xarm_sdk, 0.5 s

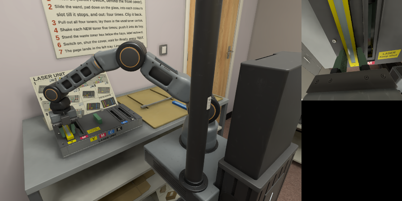R 425 428 81, 0 0 -100, 1 -100 0, 30. Base. Camera -308 491 495, 75 -52 -40, -59 -81 -4
arm.set_servo_cartesian([425.2, 427.7, 81.1, 180.0, -0.1, 0.4])
arm.set_gripper_position(271)
base.move(0.0, 0.0, 0.0)

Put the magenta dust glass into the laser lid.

arm.set_servo_cartesian([432.8, 359.7, 113.9, 180.1, -0.2, -15.0])
arm.set_gripper_position(298)
